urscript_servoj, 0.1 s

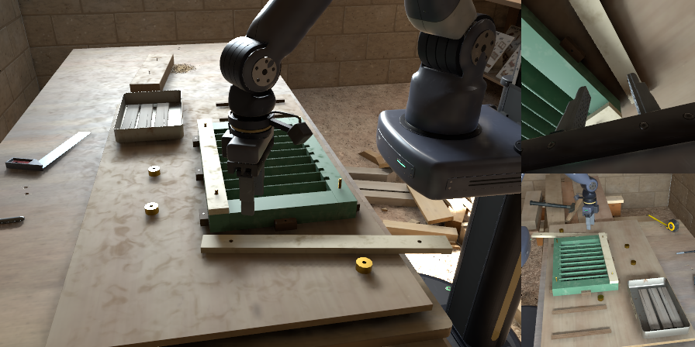R joints -24 46 87 0 48 -133, 483 190 116, -1 -1 -100, 38 92 -1, 52. Torso joints 519. Base. Camera 564 835 520, -13 -87 -48, -99 15 0
servoj([-0.4221, 0.7950, 1.5254, -0.0048, 0.8291, -2.3227])
rq_move(134)
set_torso([0.519])
set_base([0.000, 0.000, 0.0000])

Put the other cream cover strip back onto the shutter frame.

servoj([-0.4654, 0.8513, 1.5139, 0.0018, 0.7789, -2.4734])
set_base([0.000, 0.000, 0.0002])
